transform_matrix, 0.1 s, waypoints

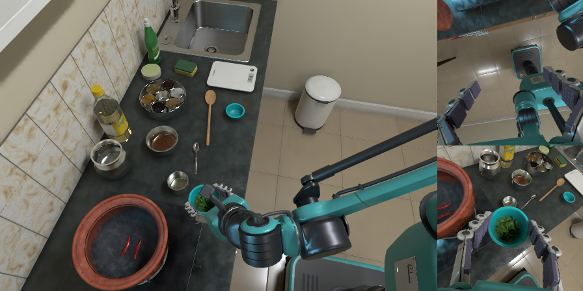R 684 -80 1122, 52 -47 -71, -67 -74 0, 71. L 415 203 1423, 0 0 -100, 0 -100 0, 116. Camera 598 161 1770, 11 -53 -84, -98 -20 0
right matrix: 0.528 -0.673 0.518 0.684 -0.477 -0.740 -0.475 -0.080 0.702 0.003 -0.712 1.122; gripper: 0.071
left matrix: 1.000 0.000 -0.002 0.415 0.000 -1.000 0.001 0.203 -0.002 -0.001 -1.000 1.423; gripper: 0.116

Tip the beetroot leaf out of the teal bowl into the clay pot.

right matrix: 0.577 -0.589 0.566 0.721 -0.426 -0.808 -0.407 -0.022 0.697 -0.007 -0.717 1.150; gripper: 0.062
left matrix: 1.000 0.000 -0.001 0.415 0.000 -1.000 0.001 0.203 -0.001 -0.001 -1.000 1.423
